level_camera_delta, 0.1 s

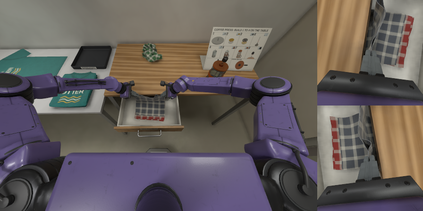R 32 637 419, -50 85 19, -1 -22 98, 3. L -161 636 421, 50 84 20, 1 23 -97, 3. Base. Head 0 62. Camera 1522, 0 88 47, 100 0 0

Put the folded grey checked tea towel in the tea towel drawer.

R500520485504500499497 L500520487504500501501 B500500500
